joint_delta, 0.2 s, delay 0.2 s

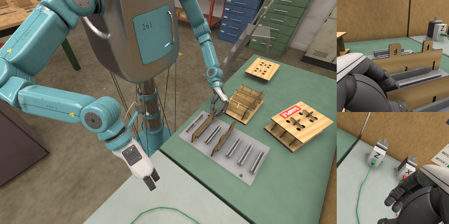R joints 15 68 -27 108 43 -55 53, 450 -396 1116, 3 14 -99, 97 -26 0, 23, tips 15 28 124, 21 65 126, 4 66 125. L joints 15 31 -54 77 72 -5 12, 419 86 935, 5 -69 -72, -99 5 -12, 6, tips 17 -35 125, 22 -56 126, 4 -56 125. Torso joints 553. Base. Camera 622 -494 1587, -45 49 -74, 75 66 -2

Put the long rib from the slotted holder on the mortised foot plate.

R500500500500500500500501t500500500i500499500m500500500 L500500500500500500500510t499503500i499494500m500493500 B500500500
